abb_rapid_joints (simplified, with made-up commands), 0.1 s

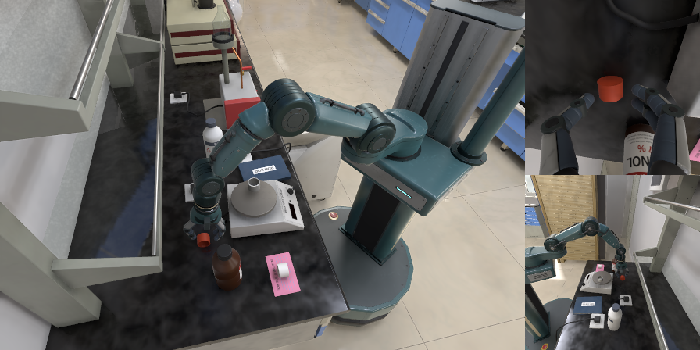R joints 8 14 55 82 -2 34 -172, 596 -176 46, 14 -7 -99, -87 46 -16, 46, tips 0 -30 122, 10 30 123, -10 30 123. Torso joints 614. Camera 760 265 765, -43 -52 -73, -77 63 1
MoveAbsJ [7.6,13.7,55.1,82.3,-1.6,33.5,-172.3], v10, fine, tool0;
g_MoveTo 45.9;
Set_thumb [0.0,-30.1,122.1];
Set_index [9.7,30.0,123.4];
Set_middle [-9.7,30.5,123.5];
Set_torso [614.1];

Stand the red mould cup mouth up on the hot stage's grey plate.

MoveAbsJ [7.9,13.3,58.1,81.1,-1.7,31.6,-172.1], v150, fine, tool0;
g_MoveTo 33.2;
Set_thumb [0.0,-25.5,122.1];
Set_index [9.7,21.5,123.4];
Set_middle [-9.7,21.9,123.4];
